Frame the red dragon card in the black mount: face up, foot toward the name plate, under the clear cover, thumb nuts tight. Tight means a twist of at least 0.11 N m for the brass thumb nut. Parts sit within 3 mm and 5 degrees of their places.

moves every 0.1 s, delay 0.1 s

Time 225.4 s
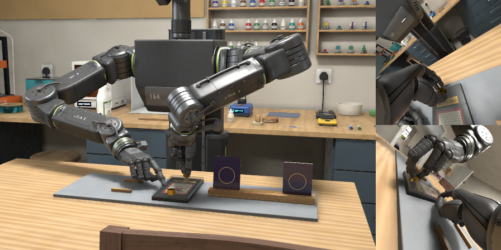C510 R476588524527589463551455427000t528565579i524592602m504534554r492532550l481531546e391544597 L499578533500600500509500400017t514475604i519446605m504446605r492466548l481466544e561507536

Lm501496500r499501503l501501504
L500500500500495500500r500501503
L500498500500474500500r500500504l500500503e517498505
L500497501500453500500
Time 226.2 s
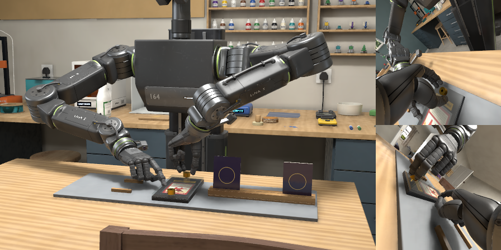C510 R477588524527589463551455427000t528565579i524592602m504534554r492532550l481531546e391544597 L500577533501600499577498436026t513480604i519441605m505441605r492466555l482467549e575506542

Ri498482504 L499499501500438501500e532500521
Ri498483504 L499499502500443502500e524503517
L498498503500447502500e519511513
Ri498482504 L498498503499447502500e514523509
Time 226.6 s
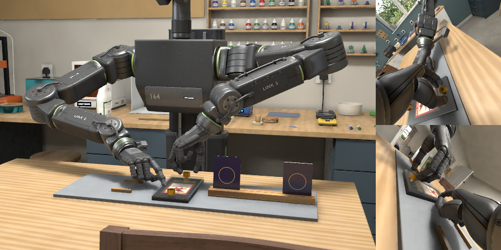C510 R477588524527589463551455427000t528565579i524592602m504534554r492532550l481531546e391544597 L500577533502600500600498506026t513480604i519441605m505441605r492466556l482467550e588505549

L498499501499444501500
L498499499498439501500
L498500498498436501500e474512480
L497501499498437501500e460503472
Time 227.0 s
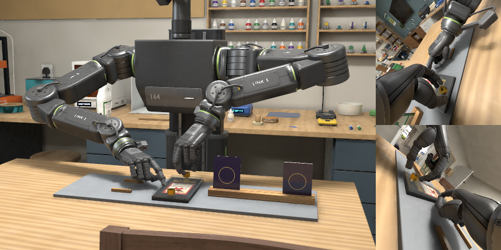C510 R477588524526589463551455427000t528565579i524592602m504534554r492532550l481531546e391544597 L500578534502600502572498569026t513480604i519441605m505441605r492466556l482467550e590512551

L497503500498441501500e444485468
L498503500498456500500t500495500i501504500m500505500e446467473
L500502500498475499500e461469484
Ri497482505 L501501499i500504500
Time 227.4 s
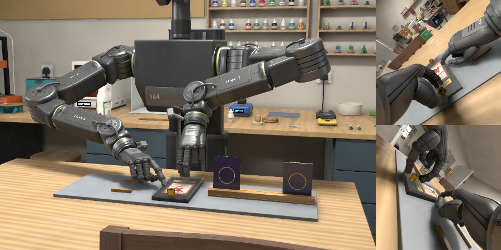C510 R476588524527589463551455427000t528565579i524592602m504534554r492532550l481531546e391544597 L499579533499600501516499599022t513478604i520443605m505444605r492466556l482467550e574509541

Lt500496500i500505500m500505500
Ri497482505 Lt499496500i500505500m500505500
Lt499500500i500503500m500502500
L499500500500515500500t500495498i499501499m500500499r500500499l500500499
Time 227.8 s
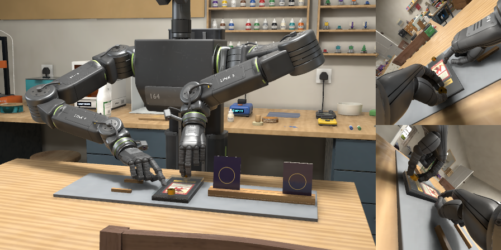C510 R476588524527589463551455427000t528565579i524592602m504534554r492532550l481531546e391544597 L499579533500600500511500599014t513475605i520448605m505449605r492466556l482467550e570505539

Ri498483504 L499500501500537500500t501489496i499503498m500502498r500500497l500500498
L501500501500556500500t502483494i499506498m499506497e553511527
L502500501500565500500t502483494i499506498m499507497l501500498e552512530
L502500500500564500500i499506498r500500498l501499498e541511526
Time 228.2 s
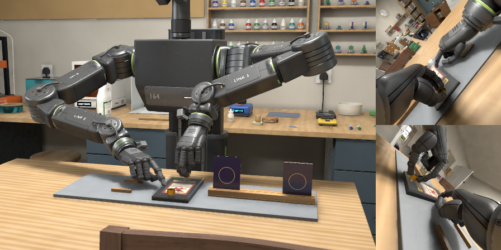C510 R476588524527589463551455427000t528565579i524592602m504534554r492532550l481531546e391544597 L499579534501600501555498584010t514472604i520449605m505449604r492466553l482467548e579505544

L500499500500559501500t500485495i499508497m500509496r500500498
L500499500500553502500t499486495r500500498l500500498
L500499499500549502500r500500498l500500498
L500499499500547502500
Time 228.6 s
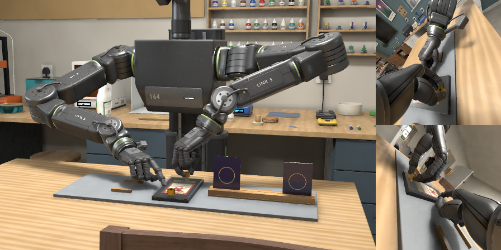C510 R476588524527589463551455427000t528565579i524592602m504534554r492532550l481531546e391544597 L499579534502600501596498526009t514471603i520449604m504448604r492466551l483467546e589506550

L499499499500547501500r499500498l500500498
Ri497484503 L499499499500554501500
L499499500501561501500
L499499501501566501500r500499499l500499499e464517477
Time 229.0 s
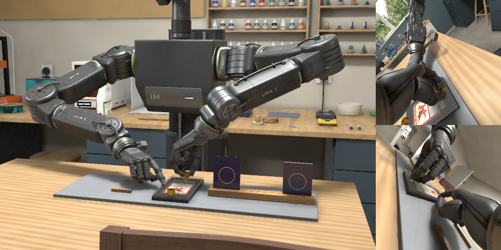C510 R476588524527589463551455427000t528565579i524592602m504534554r492532550l481531546e391544597 L500579533501600499594499465009t514471603i521449604m505449604r491466549l482467544e585507547

L499499501501568501500
Ri498483504 L499499501501568500500e447501476
L499499502501564499500t499490496i498506498m500507497e442487479
L499498501500544499500t500496499i499502499m500502499e457482487
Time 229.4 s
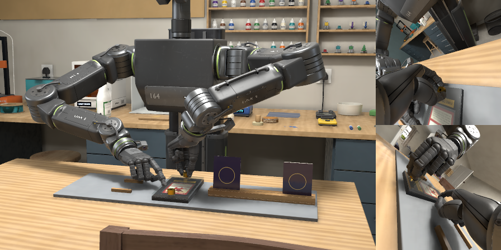C510 R477588524527589463551455427000t528565579i524592602m504534554r492532550l481531546e391544597 L499579533499600500538500407009t514471604i520450604m504449604r492465548l482466543e571512539

L500497501500522499500t500499500i500499500m500499500
Lt500501500i501498500m500498500
L501498501500502499500i501498500m500497500
Lt500501499i500497500m500497500
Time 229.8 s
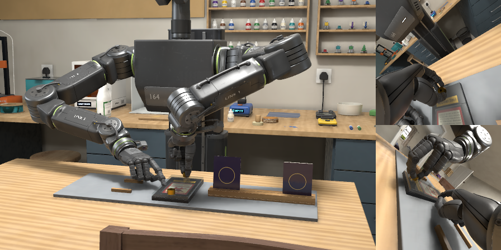C510 R476588524527589463551455427000t528565579i524592602m504534554r492532550l481531546e391544597 L499579533499600500510500400013t514473604i520448604m504447605r492465548l482466543e561507536

Lt500504499i500495500m500495500r500501501l500501501
Lt499506500r500500503l500500502
L500499500500496500500i500496501m501497501r500501503l500501503
L500498500499477500500t499503501
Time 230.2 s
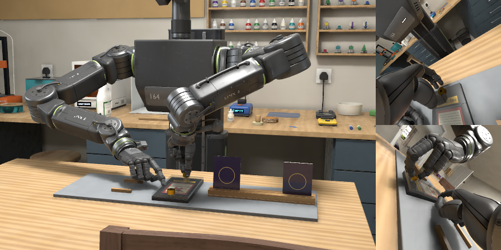C510 R476588524527589463551455427000t528565579i524592602m504534554r492532550l481531546e391544597 L499579533500600500509500400021t513477603i521444604m504443604r492466549l482466544e560507536

Ri498483505 L500497500499455500500i499499501r500499503l501501504e533496511
L501496501500439500500r500499503e548500518
L501495501500433501500l500500503
L501496500500432501500r500500502
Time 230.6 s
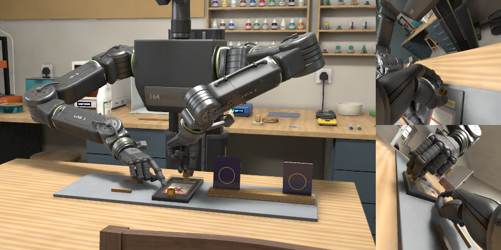C510 R476588524527589463551455427000t528565579i524592602m504534554r492532550l481531546e391544597 L499578533501600499559499420026t513480604i520442606m505442605r492465553l482467549e570506540

Ri497484504 L500497500500433501500l500500501e542498525
L499498500500438501500e531497521
Ri498485504 L499499501500443502500r500501501e523500517
L499499503500446502500e520510514
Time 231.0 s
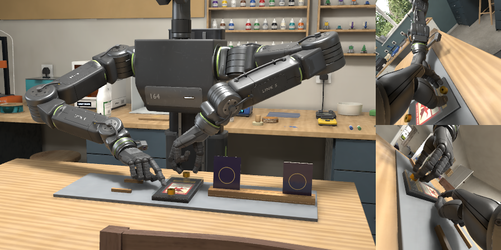C510 R476588524527589463551455427000t528565579i524592602m504534554r492532550l481531546e391544597 L500577533502600500599498487025t513480604i520442606m505442605r492465555l482467550e586505548

L498499503500446501500e516522509
L498499501499444501500
Ri498484503 L499499498498440501500
L498500498498436501500e475513481
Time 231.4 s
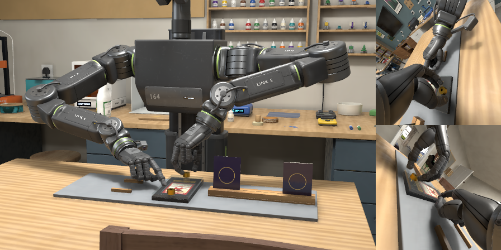C510 R476588524527589463551455427000t528565579i524592602m504534554r492532550l481531546e391544597 L500577534502600502585497552025t513480604i520442606m505442605r492466556l482467550e591511551

Ri498485503 L498501499498437501500e461504473
L497503500498441501500e447486468
L498503500498455500500t500495500i500506500m500505500e445469473
L500503500498473499500e459470483
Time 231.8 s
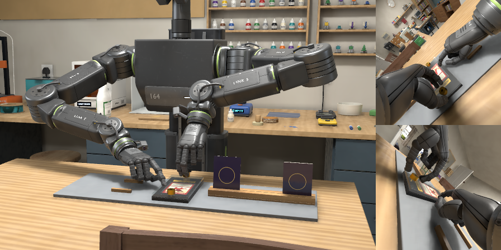C510 R476588524527589463551455427000t528565579i524592602m504534554r492532550l481531546e391544597 L499578534499600502527499596025t513480604i520442606m505442605r492466556l482467550e580512544

Li500506500m500506500
L501501500t500496500i500505500m500505500
Ri498484504 Lt500496500m500504500
Lt500498499i500502499m500502499
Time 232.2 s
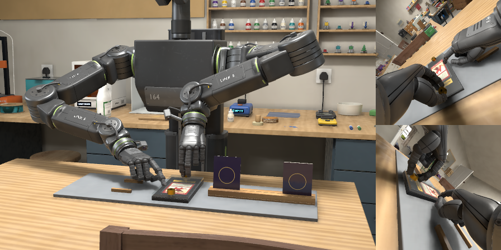C510 R476588524527589463551455427000t528565579i524592602m504534554r492532550l481531546e391544597 L499579533499600500511500599014t513475605i520449606m505449606r492466556l482467550e570505540

L500500500500513499500t501491497i499505498m500504498r500500498l500500499e511495504
L500500500500535500500t501484494i499508497m499507496l500500498
Ri498484505 L500500501500554500500t502481494i499509497r500500497l501500498e552510525
L501500501500565500500t502481493i499509497m500507497l501500498e554515530
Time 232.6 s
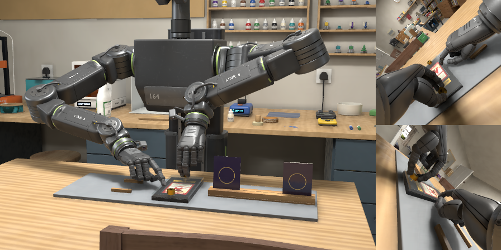C510 R476588524527589463551455427000t528565579i525592602m504534554r492532550l481531546e391544597 L499579533501600501535499594011t513474604i520450605m505451604r492466554l482467549e573504541

L502500501500564500500i498510496r500500498l501499498e543514527
L501500500500559501500t500484494m500508497r500500498
Ri498485504 L500500500500554502500i497511496r500500498l500500498
L500500500500550502500e496487499
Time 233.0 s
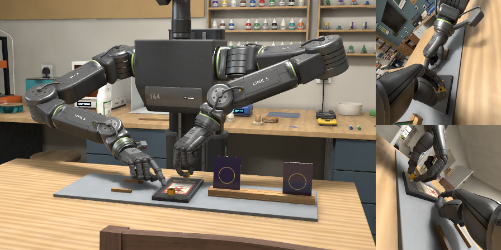C510 R476588524527589463551455427000t528565579i525592602m504534554r492532550l481531546e391544597 L499579533502600501590498543009t514471604i521450605m505450605r492466551l483466547e588507550

L500499499500547501500r500500498l500500498
L500500499500547501500
Ri497485504 L500500500501553501500
L500500500501561501500r500499498l500499499
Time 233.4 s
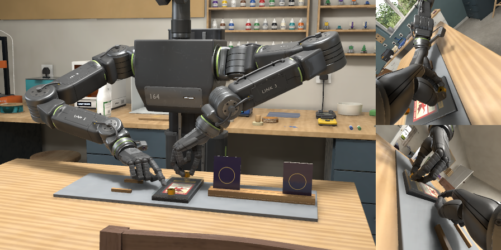C510 R476588524527589463551455427000t528565579i524593602m504534554r492532550l481531546e391544597 L499579533502600499599498485009t514471604i521449605m504450605r492466549l482466545e587505549

L499499501502566501500e464516477
Ri498485503 L499499501501568501500
L499499501501568500500e448501476
L499499502501565500500t499488496i498509497m500507497r500499499l500499499e442485479
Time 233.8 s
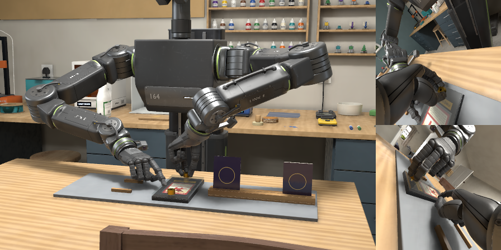C510 R476588524527589463551455427000t528565579i524593602m504534554r492532550l481531546e391544597 L499579533500600499557500418009t514471604i520450605m504450605r492465548l482465544e576511542

Ri497484504 L499498501501546499500t500495499i499503499m500503499r500499500l500500499
L500497501500524499500t500500499i500499500m500499500r500501500l500500501
Lt500501500i500498500m500498500r500501501l500501501
Li500498500m500497500
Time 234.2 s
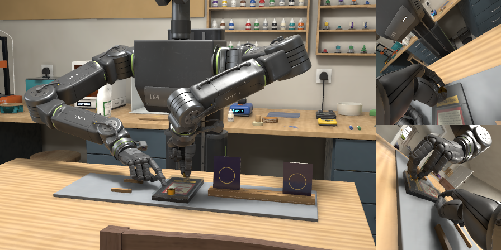C510 R476588524527589463551455427000t528565579i524593601m504534554r492532550l481531546e391544597 L499579533500600500510500400012t514474604i520449606m504450605r492465548l482465544e561508536

Lt500501500i500497500m500497500
Lt500504500i500494500m500494500
Lt499507500i500494500m500494500r500500502l500500501
Lt499505500m501495500r499499504l501502503
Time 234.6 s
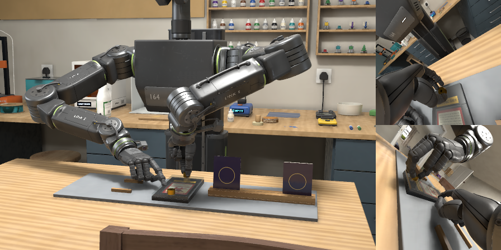C510 R476588524527589463551455427000t528565579i524593602m504534554r492532550l481531546e391544597 L499579533500600500509500400019t514476604i520444605m504445605r492466548l482466544e561507536

L499499500500498500500r499500504l501501505
L499498500500479500500e513497504
L500497501500457500500r500500502
L501496501500440500500r500500502l500500502
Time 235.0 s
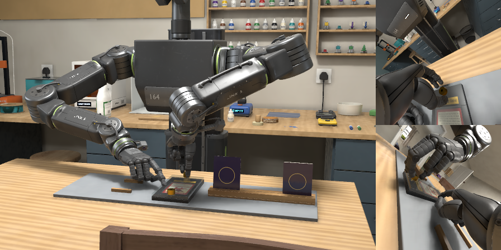C510 R476588524527589463551455427000t528565579i524593602m504534554r492532550l481531546e391544597 L499578533500600500523500403026t513480604i520441606m505441605r491466553l482467549e562507537

Ri497483505 L501495501500434501500
L501496500500432501500
L500498500500433501500r500500501e543499525
Ri498483504 L500499500500437501500e534498522
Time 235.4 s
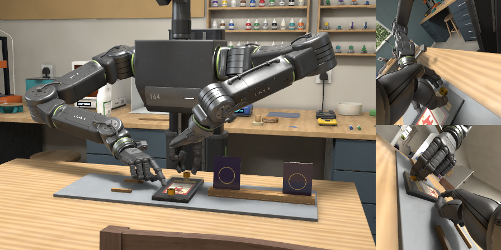C510 R476588524527589463551455427000t528565579i524592602m504534554r492532550l481531546e391544597 L500577533502600499586498449027t513480604i520441606m505441605r491466554l482467550e579506544

Ri498484504 L499498501500442502500e525500518
L498498503500446502500e520509514
Ri498484504 L498499503500446501500e514521509
L498499501499445501500
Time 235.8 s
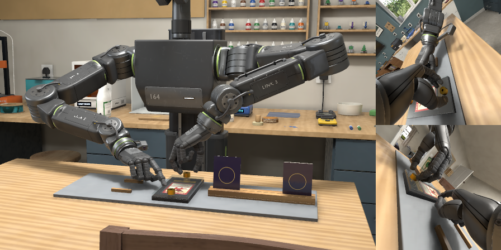C510 R476588524527589463551455427000t528565579i524592602m504534554r492532550l481531546e391544597 L500577533502600501598498518027t513480604i520441606m505441605r491466555l482467550e589506550

L499499499498440501500
L498499499498436501500e479517482
L498501499498437501500e464509475
Ri498484503 L497503500498441501500e449491469
